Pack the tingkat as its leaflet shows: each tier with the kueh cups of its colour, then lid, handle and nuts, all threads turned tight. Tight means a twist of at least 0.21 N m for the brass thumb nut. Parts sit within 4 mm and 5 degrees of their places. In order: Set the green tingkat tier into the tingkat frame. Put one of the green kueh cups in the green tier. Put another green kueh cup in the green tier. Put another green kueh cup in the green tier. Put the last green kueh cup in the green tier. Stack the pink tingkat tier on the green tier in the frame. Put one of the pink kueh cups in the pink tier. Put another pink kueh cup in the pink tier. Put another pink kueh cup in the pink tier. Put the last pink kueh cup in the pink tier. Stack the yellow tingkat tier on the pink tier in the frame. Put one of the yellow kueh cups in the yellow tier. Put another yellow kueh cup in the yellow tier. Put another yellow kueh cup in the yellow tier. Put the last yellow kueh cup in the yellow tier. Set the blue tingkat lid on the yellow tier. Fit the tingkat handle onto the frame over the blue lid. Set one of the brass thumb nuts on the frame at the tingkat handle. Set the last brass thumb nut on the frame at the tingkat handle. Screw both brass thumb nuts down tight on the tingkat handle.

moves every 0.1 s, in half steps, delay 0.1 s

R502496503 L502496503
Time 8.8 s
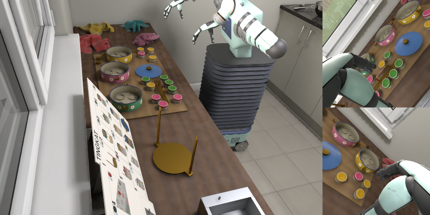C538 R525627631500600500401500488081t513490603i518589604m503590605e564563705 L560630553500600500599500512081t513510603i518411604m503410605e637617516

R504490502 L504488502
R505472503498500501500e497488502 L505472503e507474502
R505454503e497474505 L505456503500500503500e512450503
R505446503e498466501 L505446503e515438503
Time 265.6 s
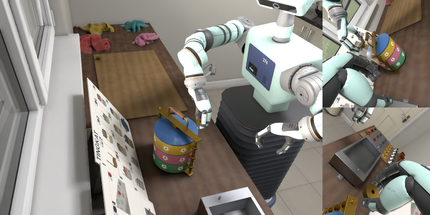C538 R536631398500600500527500404021t514522605i518556605m503554605e546600489 L584629373493600504586508450038t513486604i518435605m504435605e660635360

R502524506
hold
R502500503
hold
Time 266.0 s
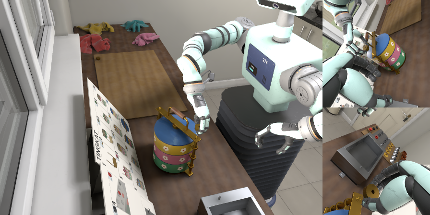C538 R536635398500600500527500404021t514522605i518556605m503554605e545604490 L584628373493600504586508450038t513486604i518435605m504435605e660635360

hold
R501510504
R500524503499500498500e502510499
R500524503e502506499
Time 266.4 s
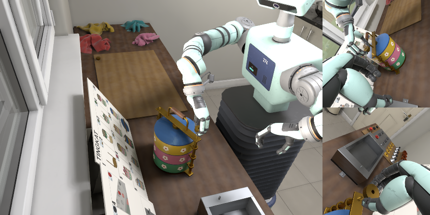C538 R536638398500600500527500404021t514522605i518556605m503554605e545605490 L584629373493600504586508450038t513486604i518435605m504435605e660635360

R501520504e500504500
R502516503
R502512503
R502506503
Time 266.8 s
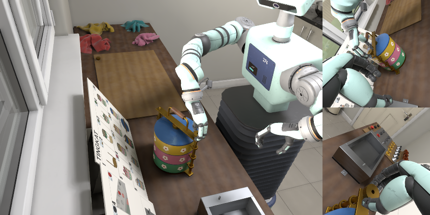C538 R536643398500600500527500404021t514522605i518556605m503554605e544606491 L584629373493600504586508450038t513486604i518435605m504435605e660635360

hold
hold
hold
Re507520492
Re508532491
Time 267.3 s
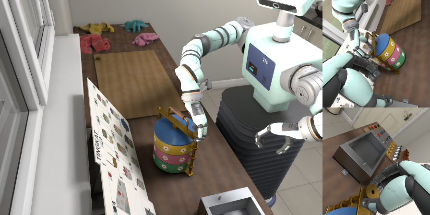C538 R536643398500600500527500404021t514522605i518556605m503554605e544607491 L584628373493600504586508450038t513486604i518435605m504435605e660635360

Re510528490
R502498503500508500500
R504498505500522500500
R504498505501548502500
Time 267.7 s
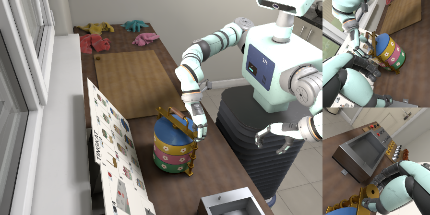C538 R536643398501600500525499403021t514522605i518556605m503554605e545612490 L584628373493600504586508450038t513486604i518435605m504435605e660635360

R502498503501576502500
R504498505500592500500
R504498505499598498500
R505498503500598500500
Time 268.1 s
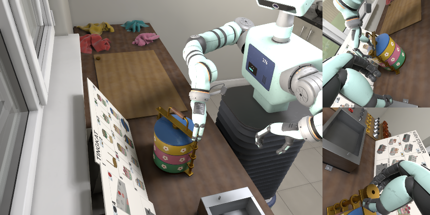C538 R536644398500600500473500404021t513522604i518556605m503554605e541608494 L584628373493600504586508450038t513486604i518435605m504435605e660635360

R505498503500596500500e542458457
R505498503500568500500e540464461
R504498502501530502500
R502498503
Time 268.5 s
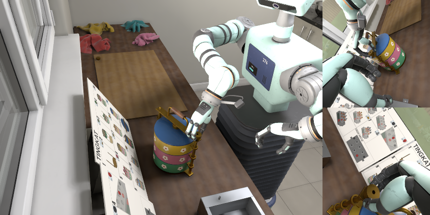C538 R536643398500600499420500440021t512522604i518556605m503555605e547599488 L584628373493600504586508450038t513486604i518435605m504435605e660635360

hold
Rt503513497i499491498m500496499
Rt501506499i499496499m500498500
Rt499500500i500501500m500501500e505494496
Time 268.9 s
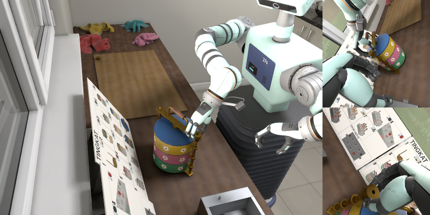C538 R536643398500600500418500442021t512522604i518556605m503555605e548599487 L584629373493600504586508450038t513486604i518435605m504435605e660635360

Rt500499500
Rt500498500i500501500m500502500e504492499
R502486503499496498500t500498500i500502500m500502500
R502466503499490498500t500496500i500504500m500504500
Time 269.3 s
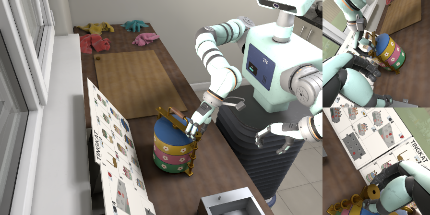C538 R536644398500600500418500442024t512521605i518558605m503557606e549597487 L584629373493600504586508450038t513486604i518435605m504435605e660635360

R497444510500486500500t501494500i500507500m500508500
R491426515500482500500i500505500m500506500
R474432535500488500500i500502500
R453452560500500500500
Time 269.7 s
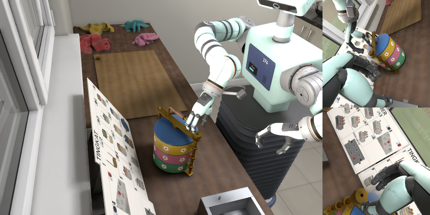C538 R536633399501600500425500434036t512516605i518564605m503564606e547592490 L584628373493600504586508450038t513486604i518435605m504435605e660635360

R438476577500508500500
R435494582500514500500
R433504583500518500500
R435506582502518499500
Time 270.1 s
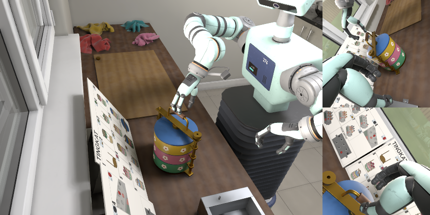C538 R523627414500600499422500437038t513514605i518564605m503564606e537589504 L584628373493600504586508450038t513486604i518435605m504435605e660635360

R436510581502518499500
R435516582503518500500
R433518580501516502500
R433522580500516500500
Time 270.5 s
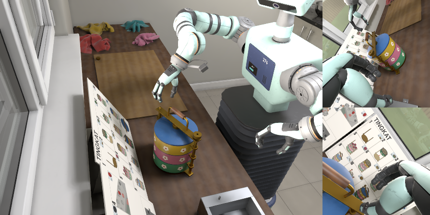C538 R508630432501600500414500449038t513514605i518564605m503564606e530591520 L584628373493600504586508450038t513486604i518435605m504435605e660635360

R438526579502516499500
R436528578500516500500
R436530578500516500500
R436532578501516502500
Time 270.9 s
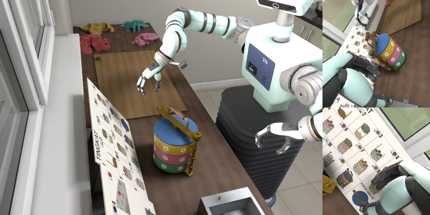C538 R494636449501600499409500459038t513514605i518564605m503564606e526595534 L584628373493600504586508450038t513486604i518435605m504435605e660635360

R438530577501516502500
R438530579500514500500
R438530579500514500500
R436530578501514502500
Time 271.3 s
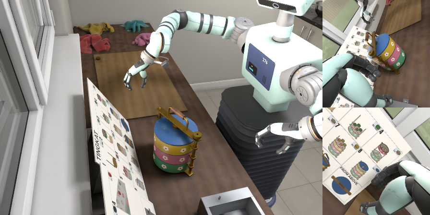C538 R479644466501600500404501470038t513514605i518564605m503564606e525600545 L584628373493600504586508450038t513486604i518435605m504435605e660635360

R438530577501514502500
R438532577500512500500
R436532578500512500500
R436530578500512500500
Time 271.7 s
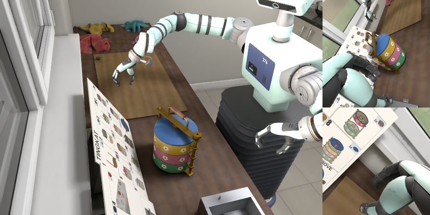C538 R465651483501600500402501480038t513514605i518564605m503564606e526605553 L584628373493600504586508450038t513486604i518435605m504435605e660635360

R436530578501512502500
R438530577501512502500
R439530578498512501500
R438530579500510503500
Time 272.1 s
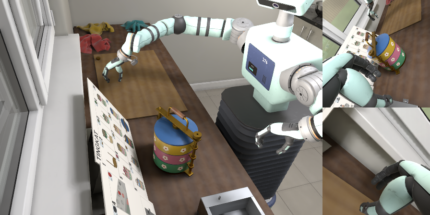C538 R451659500501600500401501489038t513514605i518564605m503564606e526610556 L584628373493600504586508450038t513486604i518435605m504435605e660635360

R442532571501510502500
R452534558501508502500
R468532540501506502500
R486530518
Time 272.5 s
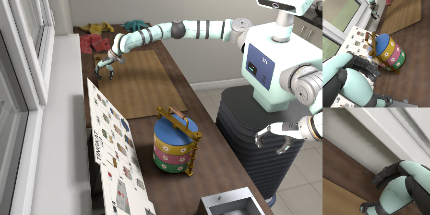C538 R438667516501600500400501497038t513514605i518564605m503564606e526616553 L584628373493600504586508450038t513486604i518435605m504435605e660635360

R499522506
hold
R503498500498500501500
hold
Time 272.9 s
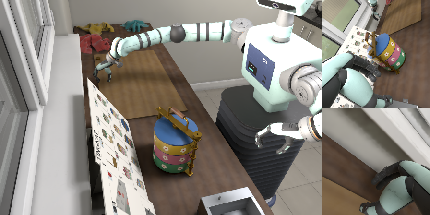C538 R436672518501600501400501498038t513514605i518564605m503564606e526619550 L584628373493600504586508450038t513486604i518435605m504435605e660635360

hold
B500497500
B500489500
B500479500
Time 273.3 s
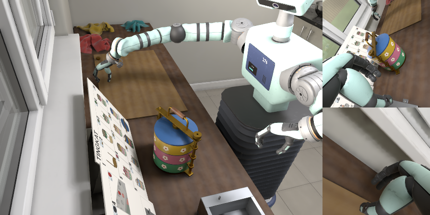C538 R436672518501600500400501498038t513514605i518564605m503564606e526619551 L584629373493600504586508450038t513486604i518435605m504435605e660635360

B500469500
B501459500
B501451500
R501498504 B500445500
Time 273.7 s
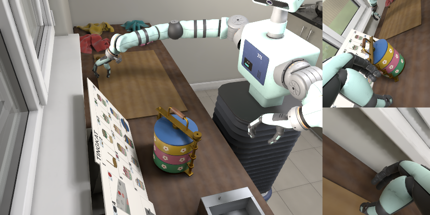C538 R432672531500600500400500498038t513514605i518564605m503564606e522619564 L581629386493600504586509450038t513486604i518435605m504435605e656634373

B500441499
B501437499
B501434500
B501433500
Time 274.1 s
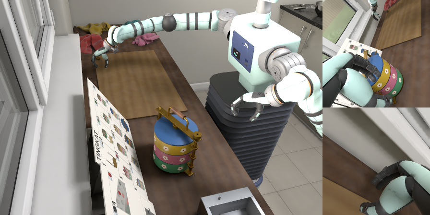C538 R425672556500600500400500498038t513514605i518564605m503564606e515619589 L574628411493600504586509449038t513486604i518435605m504435605e649635398

B500434499
B500436499
B501441500
B501446500
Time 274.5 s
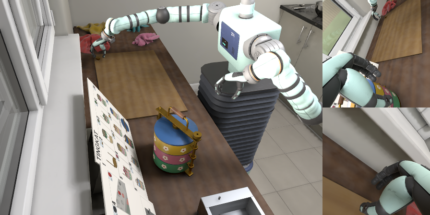C538 R417672585501600500400501498038t513514605i518564605m503564606e508619617 L565628440493600504586508449038t513486604i518435605m504435605e641635426

B500452500
B500460500
B500470500
B500479500
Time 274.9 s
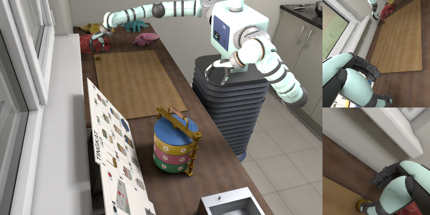C538 R411672606501600500400501498038t513514605i518564605m503564606e502619638 L559628461493600504586508449038t513486604i518435605m504435605e636635447

B500489500
hold
hold
hold
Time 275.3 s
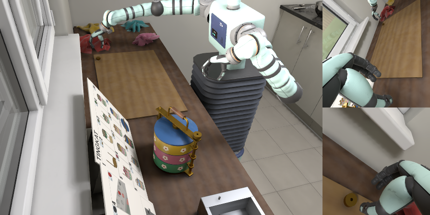C538 R410672612501600500400501498038t513514605i518564605m503564606e500619643 L558628467493600504586508449038t513486604i518435605m504435605e634635453

hold
hold
R499512506
R500528503
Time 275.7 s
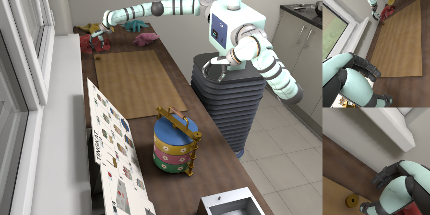C538 R410672611501600500400501498038t513514605i518564605m503564606e500619643 L558628466493600504586508449038t513486604i518435605m504435605e634635452

R500542500
R500552500
R502552503498502501500
R502544503
